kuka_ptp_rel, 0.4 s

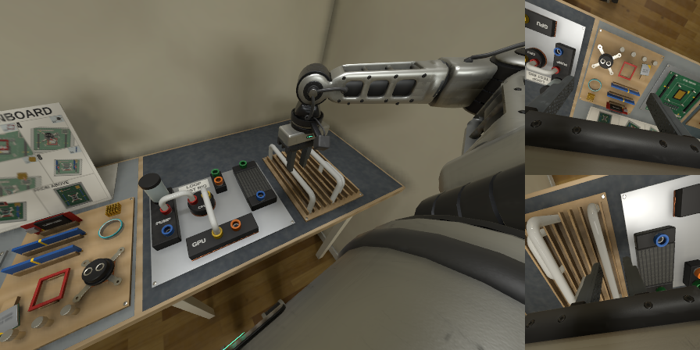R joints 108 77 -111 122 -88 84 -127, 352 -315 136, 0 2 -100, 14 99 2, 32. L joints 119 56 -97 109 -68 101 -125, 389 238 294, 0 0 -100, 0 100 0, 110. Torso joints 427. Base. Head -33 47. Camera 107 -43 472, 57 -37 -73, -54 -84 0

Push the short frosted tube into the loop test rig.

R: PTP_REL {A1 -0.78, A2 13.34, A3 2.30, A4 -5.68, A5 -2.20, A6 4.04, A7 -18.23}
